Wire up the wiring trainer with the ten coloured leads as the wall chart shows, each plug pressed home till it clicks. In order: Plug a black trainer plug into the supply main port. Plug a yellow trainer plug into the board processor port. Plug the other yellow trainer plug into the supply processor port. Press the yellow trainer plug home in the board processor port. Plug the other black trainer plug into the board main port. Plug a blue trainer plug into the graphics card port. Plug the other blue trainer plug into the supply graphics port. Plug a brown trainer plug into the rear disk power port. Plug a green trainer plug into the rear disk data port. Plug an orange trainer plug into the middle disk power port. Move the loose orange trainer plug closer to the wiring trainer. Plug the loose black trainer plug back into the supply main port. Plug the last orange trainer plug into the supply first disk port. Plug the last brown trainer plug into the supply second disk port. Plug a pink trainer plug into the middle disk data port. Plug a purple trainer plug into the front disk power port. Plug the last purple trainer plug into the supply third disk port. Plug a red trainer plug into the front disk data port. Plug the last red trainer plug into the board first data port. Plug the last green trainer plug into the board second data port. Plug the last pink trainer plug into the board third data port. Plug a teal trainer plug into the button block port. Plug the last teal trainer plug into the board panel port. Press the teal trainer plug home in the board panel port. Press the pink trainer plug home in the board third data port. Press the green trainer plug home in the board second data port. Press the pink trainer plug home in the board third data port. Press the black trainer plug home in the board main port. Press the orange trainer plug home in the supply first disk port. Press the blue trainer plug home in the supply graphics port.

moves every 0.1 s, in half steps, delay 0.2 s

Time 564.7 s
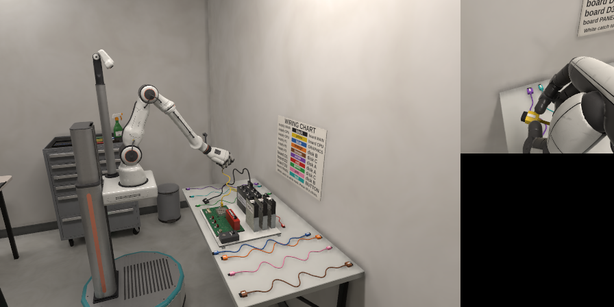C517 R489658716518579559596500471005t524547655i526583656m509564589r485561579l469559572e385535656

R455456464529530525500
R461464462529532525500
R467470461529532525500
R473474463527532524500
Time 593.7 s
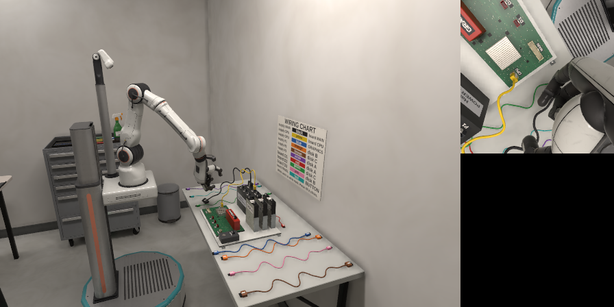C517 R481659639560554559451583474036t521527665i521606666m509562605r486557594l470556584e378532636

R504490508468468485500
R501490508470466486500
R504492508471466485500
R504494508471466485500
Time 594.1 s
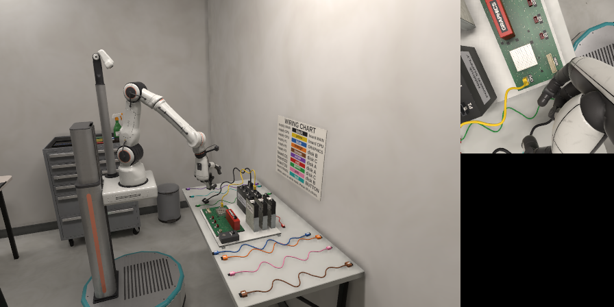C517 R481657640551561560471578445036t521527665i521606666m509562605r486557594l470556584e373531639

R501494508471466485500
R503492510470464484500
R501496508471464485500
R502494507474464484500
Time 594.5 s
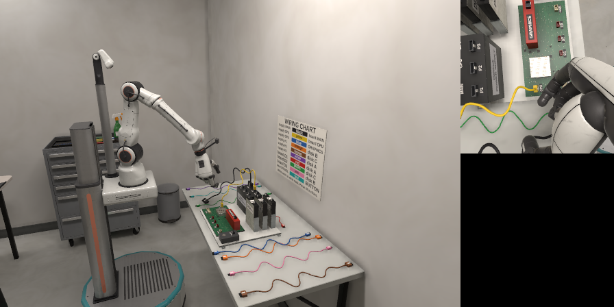C517 R482656642543569558497566425036t521527665i521606666m509562605r486557594l470556584e369530641

R502496507474464484500
R502496507474462484500
R501498508474462484500
R502496507474462484500
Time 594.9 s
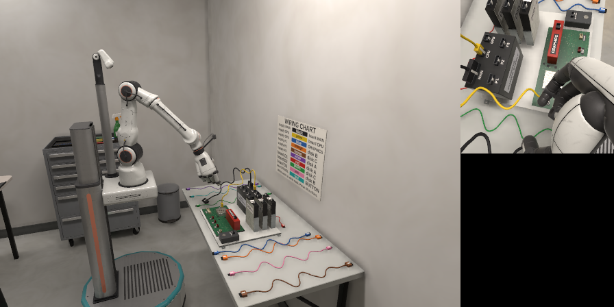C517 R482656643536575555523550416036t521527665i521606666m509562605r486557594l470556584e365529642

R501498508476462486500
R501498506483472489500
R499500502492488494500
hold
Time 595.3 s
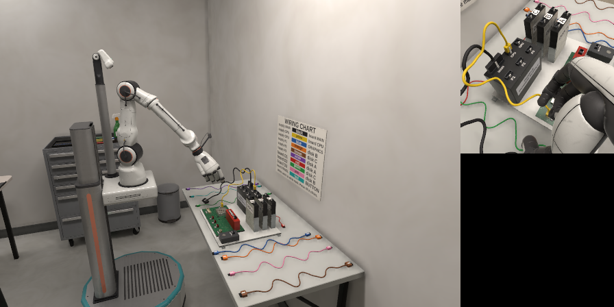C517 R482656645528583548556526421036t521527665i521606666m509562605r486557594l470556584e363529642

R498498499500500500500
hold
hold
hold
